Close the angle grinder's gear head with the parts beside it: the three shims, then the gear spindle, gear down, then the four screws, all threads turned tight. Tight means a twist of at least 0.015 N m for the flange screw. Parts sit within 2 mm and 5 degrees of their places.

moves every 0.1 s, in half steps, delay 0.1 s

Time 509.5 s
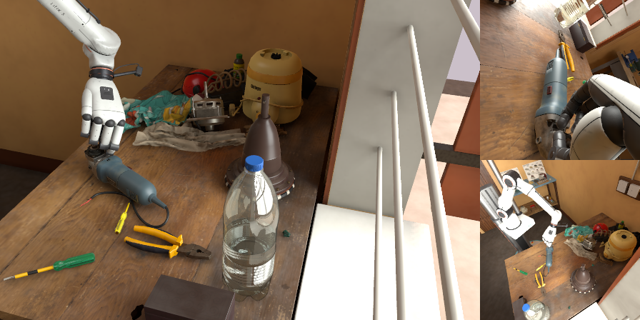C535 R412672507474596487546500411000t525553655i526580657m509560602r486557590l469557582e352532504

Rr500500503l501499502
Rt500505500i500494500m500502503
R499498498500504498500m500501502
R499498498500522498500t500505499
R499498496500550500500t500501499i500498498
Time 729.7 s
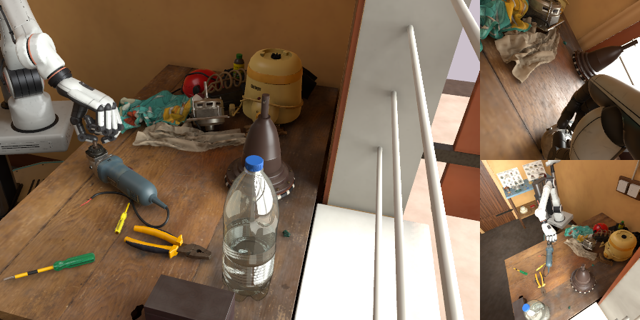C535 R408669513507595469600495507000t525553655i526581657m509562605r486557594l470555584e317585609

R506498501506496491500
hold
hold
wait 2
R500500502
R501502502
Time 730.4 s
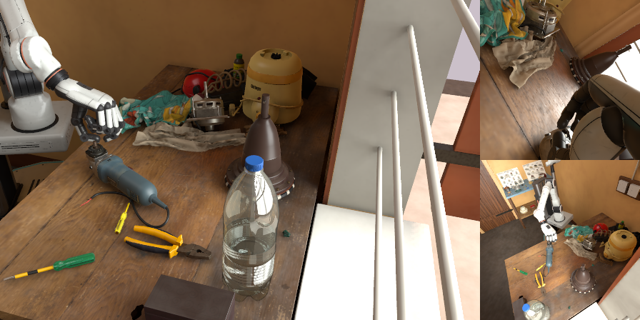C535 R409669513511595471599491509000t525553655i526581657m509562605r486557594l470555584e318585608

R502502500
R500502500
R500502502
R500502502
R500504502
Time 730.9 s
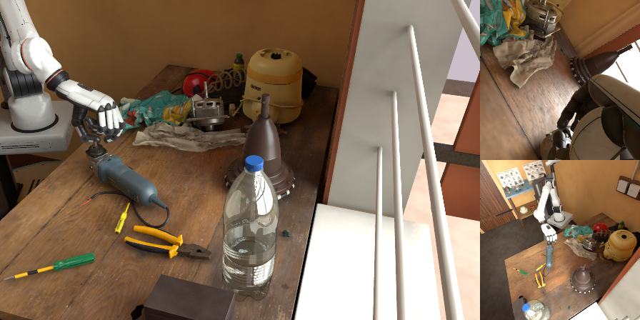C535 R409670513511595471599491509000t525553654i526581657m509562605r486557594l470555584e318585608

R500498502
R500498500t499499501
hold
Rt500499500
hold
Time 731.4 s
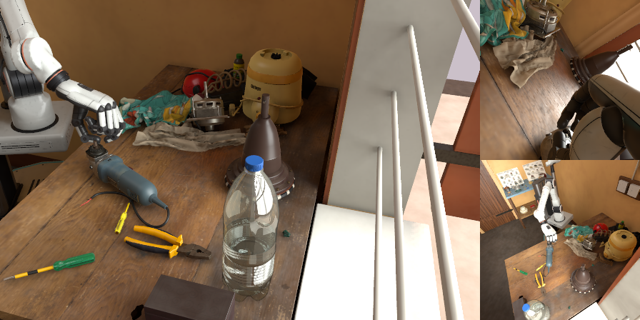C535 R409670513511595471599491509000t524552655i526581657m509562605r486557594l470555584e318585608

hold
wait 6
R494498499501500506500
R488496497500500510500
R488498497499502512500
R490500498498502510500
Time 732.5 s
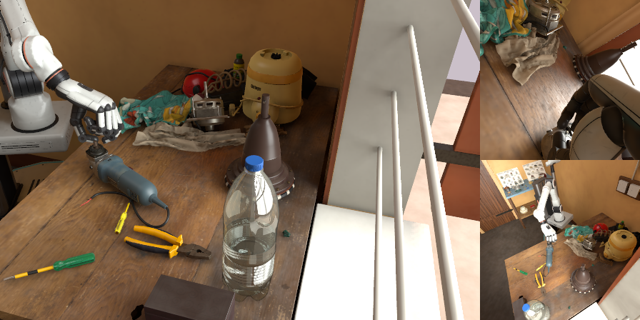C535 R407670512505596471600498508000t524552654i526581657m509562605r486557594l470555584e318585608

R494500499499500506500
hold
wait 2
R500500502
R501502502
R501502502
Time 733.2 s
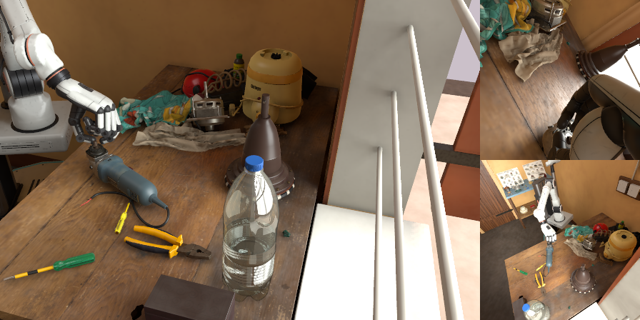C535 R406670512502596471600500508000t524552654i526581657m509562605r486557594l470555584e318585607

R500502502
hold
R500500500
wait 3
Rt500505500i501494499
hold
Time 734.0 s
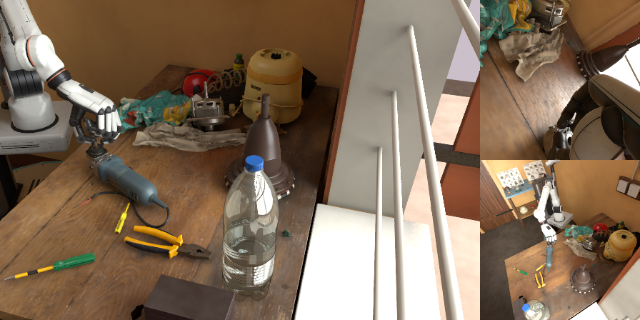C535 R406671512502596471600500508000t524552654i526581657m509562605r486557594l470555584e319585607

Ri501495500
Rt500499500i500499500
Rt500502498i500497498m500500498r500500498l501500498
Rm500499495r500500496l501501496
Rt500503498r500500496
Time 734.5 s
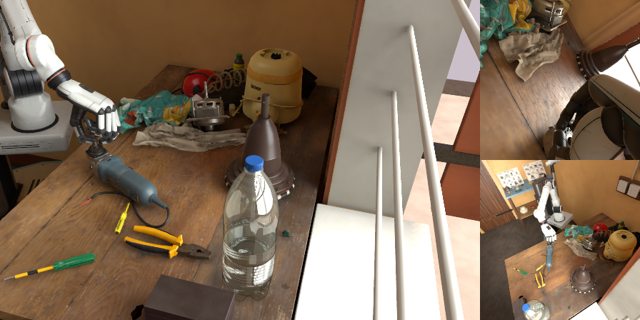C535 R407671512502596471600500508000t524555655i526577657m509562604r486557592l470555583e319585607

Rm500500495r500500496l501501496
Rt501503499m500500495r500500496l500501497
Rr500500496l500501497
Rm500501497r499501497l500501497
Rt501505498i501495498m500501497r499501497
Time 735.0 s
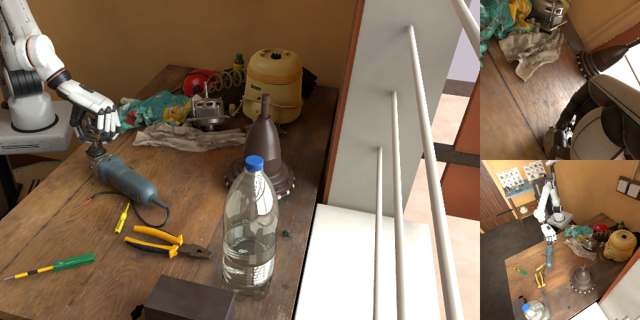C535 R407671512502596471600500508000t524555655i526577657m510561597r486557586l470557577e319585607

R500498502500502500500t501506497i501494497m500501496r500501497l500501497
R500498502500510500500m500500496r500501497l500501497
R500500502500524500500m500501496r500501497
R501498502500534500500r499502498
R501498502498538500500r499502498l500501499
